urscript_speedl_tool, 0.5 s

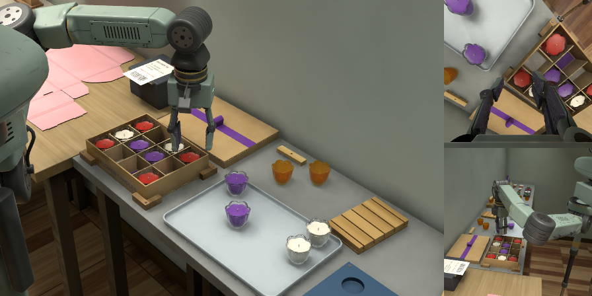R -57 783 1142, 0 100 0, -99 0 13, 54. Base. Camera 877, 0 58 82, 100 0 0

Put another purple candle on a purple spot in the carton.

speedl(in_tool([0.170, -0.135, -0.021, 0.00, 0.01, 0.56]), a=5)
rq_move(139)
set_base([0.000, 0.000, 0.000])
